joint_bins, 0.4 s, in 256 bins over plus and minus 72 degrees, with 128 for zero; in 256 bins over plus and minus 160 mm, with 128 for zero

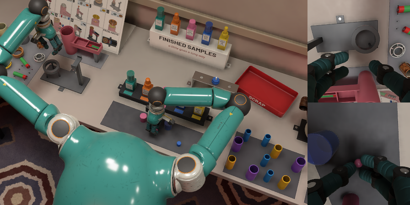R joints 121 48 -71 131 96 -90 -59, 339 -34 18, -1 0 -100, -98 19 1, 4, tips 0 -12 146, 12 11 147, -12 7 147. L joints 150 108 -96 93 -74 108 97, 456 482 183, 0 0 -100, 17 99 0, 28, tips 0 23 146, 12 -22 147, -12 -22 146. Torso joints 283. Base. Camera -477 -301 1520, 52 18 -84, 35 -94 2

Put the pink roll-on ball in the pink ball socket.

134 130 135 124 138 123 121 1 128 132 128 128 125 128 128 129 127 128 128 128 128 128 128 128 57 128 128 128 128 128 128 128 128 128 128 128 128 128
